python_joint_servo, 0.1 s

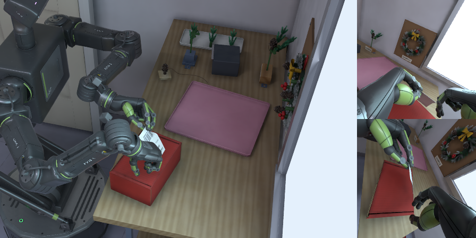R joints 81 50 -40 76 84 -103 -24, 525 -347 973, -7 -10 -99, 69 72 -12, 21, tips 15 29 124, 23 65 126, 7 64 126, -10 40 66, -22 39 60. L joints 98 -12 -84 90 23 -95 155, 503 -225 1024, 62 -65 -43, -76 -64 -13, 0, tips 14 -44 123, 23 -50 125, 6 -59 124, -10 -43 56, -22 -42 51. Torso joints 256. Base. Camera 755 -1199 2051, -11 71 -70, 98 20 5
right.servo_j([1.421, 0.881, -0.694, 1.335, 1.474, -1.793, -0.419])
right.gripper.move(0.021)
right.move_thumb(0.015, 0.029, 0.124)
right.move_index(0.023, 0.065, 0.126)
right.move_middle(0.007, 0.064, 0.126)
right.move_ring(-0.010, 0.040, 0.066)
right.move_little(-0.022, 0.039, 0.060)
left.servo_j([1.712, -0.211, -1.469, 1.571, 0.401, -1.665, 2.712])
left.gripper.move(0.000)
left.move_thumb(0.014, -0.044, 0.123)
left.move_index(0.023, -0.050, 0.125)
left.move_middle(0.006, -0.059, 0.124)
left.move_ring(-0.010, -0.043, 0.056)
left.move_little(-0.022, -0.042, 0.051)
torso.move(0.256)
base.move(0.000, 0.000, 0.000)

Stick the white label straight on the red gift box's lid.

right.move_thumb(0.015, 0.028, 0.125)
right.move_little(-0.021, 0.039, 0.060)
left.servo_j([1.713, -0.211, -1.467, 1.571, 0.404, -1.665, 2.708])
left.move_thumb(0.019, -0.050, 0.121)
left.move_index(0.022, -0.044, 0.122)
left.move_middle(0.006, -0.057, 0.124)
